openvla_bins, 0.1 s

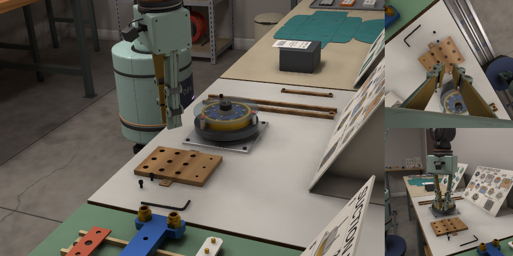R -48 -29 1156, 7 89 45, -41 -39 83, 24. Base. Camera 1413, -6 -90 -43

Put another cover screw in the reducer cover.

119 141 118 126 104 117 34 128 128 128
